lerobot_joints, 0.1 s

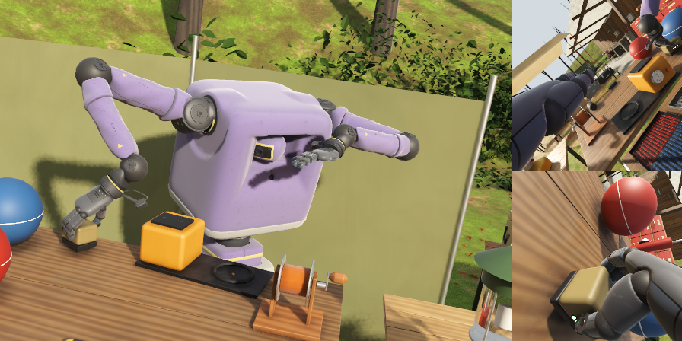R joints 29 115 -59 126 51 -77 104, 246 -621 58, -41 -14 -90, 29 -96 2, 53, tips 16 8 106, 26 76 107, 7 77 107. L joints 90 33 -80 130 48 -44 42, 415 -48 203, 18 -42 -89, -34 82 -46, 26, tips 51 -88 63, 26 -130 84, 7 -130 84. Torso joints 249. Camera 1522 -1033 617, -78 57 -27, 56 82 12
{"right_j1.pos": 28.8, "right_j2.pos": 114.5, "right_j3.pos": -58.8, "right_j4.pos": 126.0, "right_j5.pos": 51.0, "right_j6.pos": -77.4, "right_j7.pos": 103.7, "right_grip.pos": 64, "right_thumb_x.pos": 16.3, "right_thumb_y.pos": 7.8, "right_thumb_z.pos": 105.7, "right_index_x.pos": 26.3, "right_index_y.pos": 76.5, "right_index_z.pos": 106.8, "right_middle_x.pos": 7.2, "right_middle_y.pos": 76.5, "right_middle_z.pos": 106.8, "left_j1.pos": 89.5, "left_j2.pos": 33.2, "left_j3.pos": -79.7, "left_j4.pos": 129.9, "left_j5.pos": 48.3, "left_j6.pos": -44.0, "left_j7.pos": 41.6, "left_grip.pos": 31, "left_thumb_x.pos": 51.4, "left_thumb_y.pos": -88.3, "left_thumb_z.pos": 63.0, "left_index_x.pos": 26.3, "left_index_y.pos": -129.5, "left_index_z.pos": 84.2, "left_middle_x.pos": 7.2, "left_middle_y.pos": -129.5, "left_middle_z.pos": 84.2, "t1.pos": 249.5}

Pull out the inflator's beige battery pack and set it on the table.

{"right_j1.pos": 28.1, "right_j2.pos": 113.1, "right_j3.pos": -59.4, "right_j4.pos": 125.2, "right_j5.pos": 49.7, "right_j6.pos": -77.0, "right_j7.pos": 104.4, "right_grip.pos": 47, "right_thumb_x.pos": 19.4, "right_thumb_y.pos": 50.7, "right_thumb_z.pos": 92.3, "right_index_x.pos": 26.3, "right_index_y.pos": 44.5, "right_index_z.pos": 97.8, "right_middle_x.pos": 7.2, "right_middle_y.pos": 57.5, "right_middle_z.pos": 103.8, "left_j1.pos": 89.9, "left_j2.pos": 34.4, "left_j3.pos": -79.7, "left_j4.pos": 130.1, "left_j5.pos": 49.6, "left_j6.pos": -43.5, "left_j7.pos": 40.6, "left_grip.pos": 31, "left_thumb_x.pos": 50.5, "left_thumb_y.pos": -88.2, "left_thumb_z.pos": 63.2, "left_index_x.pos": 26.3, "left_index_y.pos": -129.6, "left_index_z.pos": 84.4, "left_middle_x.pos": 7.2, "left_middle_y.pos": -130.0, "left_middle_z.pos": 83.9, "t1.pos": 249.6}
